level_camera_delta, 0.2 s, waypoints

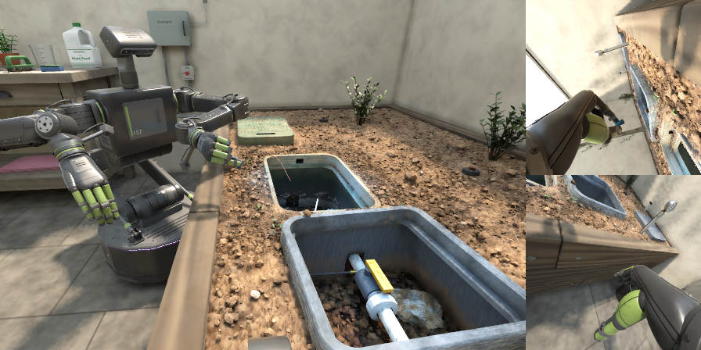R -406 358 571, 0 100 0, 76 0 -65, 96, tips 15 -12 123, 21 106 124, 4 106 125, -13 107 122, -28 104 102. L -72 290 705, 94 32 -11, 4 21 98, 0, tips 15 -37 125, 16 -54 126, 6 -44 66, -10 -41 59, -21 -40 54. Camera 979, 0 43 90, 100 1 0

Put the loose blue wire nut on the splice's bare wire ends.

R500500500500500500500 L536501533493490513500t501493498i501507498m500500500r500500500l500500500
